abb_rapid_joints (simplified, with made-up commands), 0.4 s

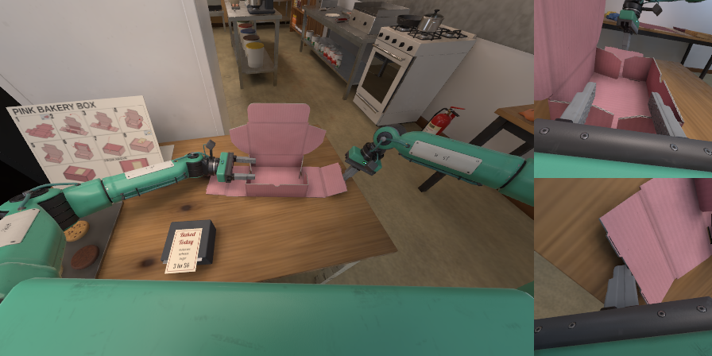R joints 78 60 -91 100 -82 67 -126, 571 -295 33, 0 33 -94, 31 90 32, 0. L joints 57 47 -82 95 -16 39 -104, 568 64 79, 3 -99 -10, -100 -3 0, 69. Torso joints 589. Base. Camera 127 0 574, 63 1 -78, 2 -100 0
T_ROB_R: MoveAbsJ [77.7,59.8,-91.3,99.9,-82.3,67.3,-125.9], v10, fine, tool0;
T_ROB_R: g_MoveTo 0.0;
T_ROB_L: MoveAbsJ [57.1,47.2,-81.5,95.0,-16.0,39.3,-104.5], v10, fine, tool0;
T_ROB_L: g_MoveTo 69.2;
Set_torso [588.6];
Set_base [0.0,0.0,0.0];

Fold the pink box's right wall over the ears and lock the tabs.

T_ROB_R: MoveAbsJ [80.1,57.5,-91.8,103.2,-84.7,65.6,-120.5], v150, fine, tool0;
T_ROB_L: MoveAbsJ [56.5,46.9,-81.8,94.3,-16.5,39.3,-105.4], v30, fine, tool0;
T_ROB_L: g_MoveTo 68.9;
Set_base [0.0,-0.1,0.0];
